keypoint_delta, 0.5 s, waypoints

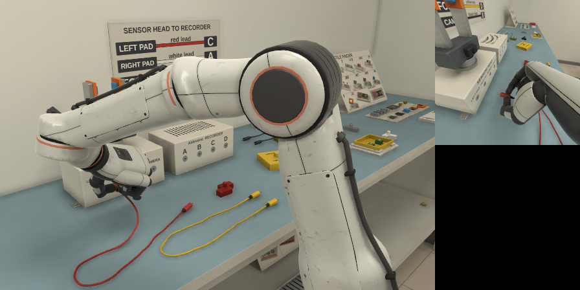R -247 415 803, -30 86 41, 80 -1 60, 0, tips 24 51 154, 26 79 157, 9 64 89, -14 61 80, -31 59 72. Base. Camera 488, 0 35 94, 100 1 0

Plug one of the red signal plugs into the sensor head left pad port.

R480525520488500489485500492t501508497i501492496m500500500r500500500l501500500 B500500500
